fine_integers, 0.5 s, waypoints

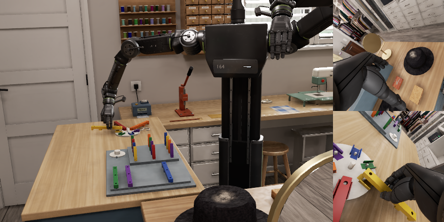R 110 -652 40, 4 -4 -100, 94 35 2, 11, tips 13 29 105, 18 54 107, 3 53 107, -8 34 56, -18 33 50. L 538 183 453, 0 0 -100, -100 0 0, 81, tips 13 10 103, 18 -89 104, 3 -90 105, -11 -90 102, -24 -88 86. Base. Camera 1670 229 557, -91 -33 -24, -33 94 -4
11001,-65234,3966,17606,25340,-158,1125,1347,2936,10511,1796,5378,10695,341,5262,10718,-840,3384,5565,-1800,3283,5032,53829,18269,45299,22213,-22209,-30,8060,1264,1035,10330,1773,-8904,10425,333,-8953,10525,-1054,-9012,10210,-2366,-8788,8574,0,0,0

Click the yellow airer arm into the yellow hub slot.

10874,-65216,2396,17417,25727,493,0,1348,4154,10107,1758,4829,10561,338,4629,10486,-842,3388,5568,-1734,3254,4994,53802,18255,45308,22215,-22212,-26,8060,1263,1035,10330,1774,-8904,10425,333,-8953,10525,-1054,-9011,10210,-2366,-8787,8574,4,-1,-2
